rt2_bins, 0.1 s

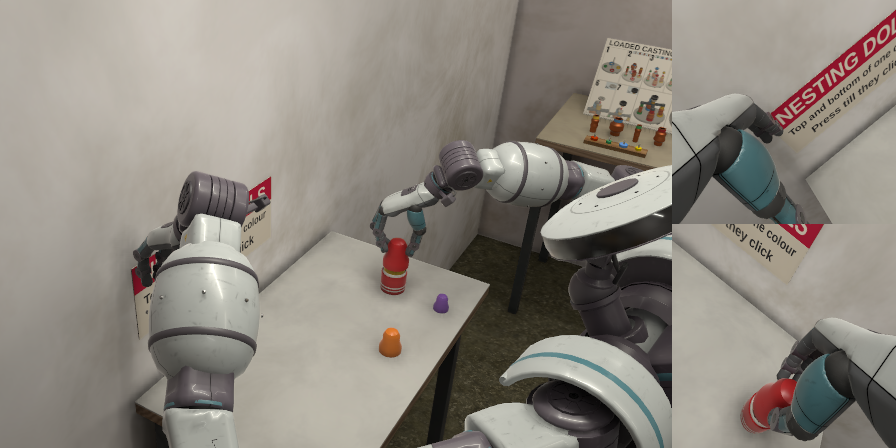R 690 -237 122, -1 1 -100, 94 34 0, 37, tips 21 27 153, 30 84 154, 5 85 154. L 735 353 283, 0 0 -100, -100 0 0, 119, tips 22 14 152, 30 -130 154, 6 -130 154. Camera -74 974 1018, 53 -68 -51, -77 -64 5

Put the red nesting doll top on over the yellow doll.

0 128 128 126 128 128 128 208 128 128 128 128 128 128 128 128 128 128 128 128 128 128 128 0 128 128 128 128 128 128 128 128 128
